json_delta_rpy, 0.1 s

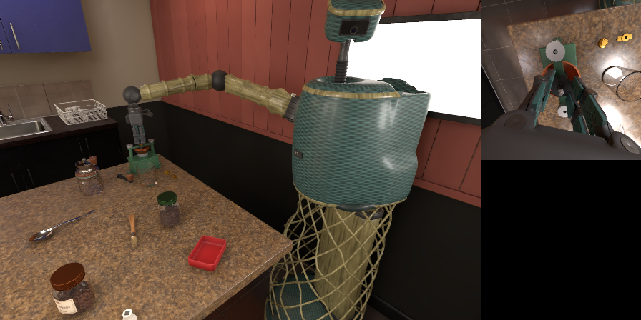R 826 -555 173, 0 0 -100, 3 100 0, 32. Base. Camera 730 838 637, -29 -86 -41, -95 32 0

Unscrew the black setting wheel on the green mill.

{"arm": {"grip": 0.00}}
